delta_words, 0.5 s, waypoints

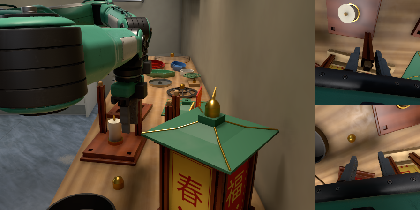R -73 312 673, 0 100 0, 28 0 96, 45. L -65 302 869, 0 100 0, 17 0 99, 33. Base. Camera 472, 0 36 93, 100 0 0

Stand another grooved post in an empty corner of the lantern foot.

R right 13 up 17 away 6 L left 1 up 21 tipaway 0 open 7 B500500500
